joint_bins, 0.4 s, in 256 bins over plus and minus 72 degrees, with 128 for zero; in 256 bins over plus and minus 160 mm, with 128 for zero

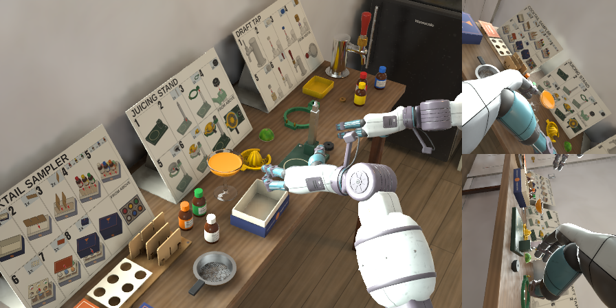R joints -11 51 -5 131 -10 -35 5, 549 -359 87, 70 -42 -58, 66 69 30, 54, tips 21 21 153, 34 95 155, 9 95 155. L joints 35 35 -35 129 18 -66 124, 642 24 240, 41 -84 -35, -80 -52 31, 119, tips 21 13 152, 30 -130 154, 6 -130 154. Torso joints 554. Base. Camera 423 1129 1163, 26 -74 -63, -95 -33 0

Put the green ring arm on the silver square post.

132 133 136 123 150 118 142 115 128 128 128 128 128 128 128 128 128 128 128 128 128 128 128 128 255 128 128 128 128 128 128 128 128 128 128 128 128 128
